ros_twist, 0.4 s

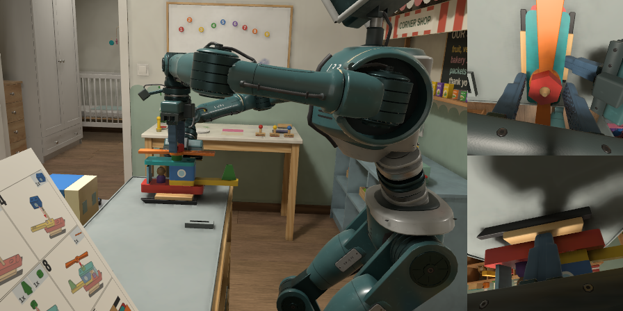R 504 -53 46, -5 66 -75, -100 -9 -2, 0. L 500 -8 154, 0 1 -100, -7 -100 -1, 48. Base. Camera 229 1005 391, 11 -96 -24, -99 -13 3

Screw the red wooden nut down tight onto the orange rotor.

right_twist: {linear: {x: 0.001, y: -0.011, z: 0.030}, angular: {x: 0.00, y: 0.00, z: 0.00}}
right_gripper: {position: 0.000}
left_twist: {linear: {x: -0.003, y: -0.002, z: 0.038}, angular: {x: 0.00, y: 0.03, z: 0.00}}
left_gripper: {position: 0.048}
cmd_vel: {linear: {x: 0.000, y: 0.000}, angular: {z: 0.000}}
